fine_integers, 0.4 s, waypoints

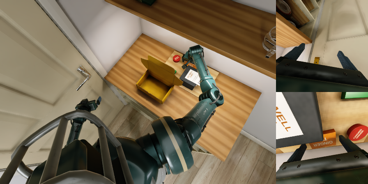R 462 -613 45, 13 -20 -97, 82 58 -1, 110. L 466 118 125, 64 -10 -76, 16 99 0, 110. Base. Camera 60 -171 953, 37 -1 -93, -37 -92 -13
46215,-61337,4494,13436,26029,-1724,11000,46631,11835,12511,1985,24233,-708,11000,0,0,0

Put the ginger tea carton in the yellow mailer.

46382,-61521,2470,13424,26012,-1730,11000,46632,11949,12541,1898,24258,-821,11000,-18,21,-3
